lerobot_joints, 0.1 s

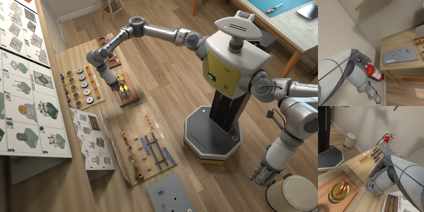R joints 53 81 -41 91 124 -83 -67, 582 -428 1034, 0 0 -100, 0 100 0, 8, tips 16 34 134, 17 68 136, 7 47 79, -11 44 70. L joints 55 129 -26 135 106 -69 55, 426 440 1285, 0 0 -100, -97 -26 0, 104, tips 9 10 133, 25 -112 135, 6 -113 136, -11 -113 131. Torso joints 727. Base. Camera 795 396 2061, -27 -44 -85, -77 63 -8
{"right_j1.pos": 52.7, "right_j2.pos": 80.6, "right_j3.pos": -41.3, "right_j4.pos": 91.4, "right_j5.pos": 124.5, "right_j6.pos": -83.2, "right_j7.pos": -67.4, "right_grip.pos": 8, "right_thumb_x.pos": 15.8, "right_thumb_y.pos": 33.6, "right_thumb_z.pos": 133.8, "right_index_x.pos": 16.5, "right_index_y.pos": 68.4, "right_index_z.pos": 135.6, "right_middle_x.pos": 7.1, "right_middle_y.pos": 47.1, "right_middle_z.pos": 78.6, "right_ring_x.pos": -10.6, "right_ring_y.pos": 43.8, "right_ring_z.pos": 70.3, "left_j1.pos": 54.9, "left_j2.pos": 128.7, "left_j3.pos": -25.8, "left_j4.pos": 134.7, "left_j5.pos": 105.5, "left_j6.pos": -69.4, "left_j7.pos": 55.5, "left_grip.pos": 100, "left_thumb_x.pos": 8.7, "left_thumb_y.pos": 10.3, "left_thumb_z.pos": 133.0, "left_index_x.pos": 25.4, "left_index_y.pos": -112.0, "left_index_z.pos": 135.0, "left_middle_x.pos": 6.3, "left_middle_y.pos": -113.1, "left_middle_z.pos": 135.5, "left_ring_x.pos": -11.4, "left_ring_y.pos": -113.1, "left_ring_z.pos": 131.2, "t1.pos": 726.8, "forward.pos": 0.0, "left.pos": 0.0, "turn_left.pos": 0.0}

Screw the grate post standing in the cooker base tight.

{"right_j1.pos": 53.0, "right_j2.pos": 80.4, "right_j3.pos": -41.5, "right_j4.pos": 91.3, "right_j5.pos": 124.2, "right_j6.pos": -83.6, "right_j7.pos": -67.2, "right_grip.pos": 8, "right_thumb_x.pos": 16.2, "right_thumb_y.pos": 34.3, "right_thumb_z.pos": 133.8, "right_index_x.pos": 16.4, "right_index_y.pos": 68.0, "right_index_z.pos": 135.6, "right_middle_x.pos": 7.1, "right_middle_y.pos": 47.5, "right_middle_z.pos": 78.9, "right_ring_x.pos": -10.6, "right_ring_y.pos": 43.8, "right_ring_z.pos": 70.5, "left_j1.pos": 54.9, "left_j2.pos": 128.6, "left_j3.pos": -25.7, "left_j4.pos": 134.7, "left_j5.pos": 105.5, "left_j6.pos": -69.5, "left_j7.pos": 55.5, "left_grip.pos": 100, "left_thumb_x.pos": 9.2, "left_thumb_y.pos": 9.6, "left_thumb_z.pos": 133.8, "left_index_x.pos": 25.3, "left_index_y.pos": -111.7, "left_index_z.pos": 134.8, "left_middle_x.pos": 6.9, "left_middle_y.pos": -112.4, "left_middle_z.pos": 134.7, "left_ring_x.pos": -11.4, "left_ring_y.pos": -113.3, "left_ring_z.pos": 131.1, "t1.pos": 726.8, "forward.pos": 0.0, "left.pos": 0.0, "turn_left.pos": 0.0}
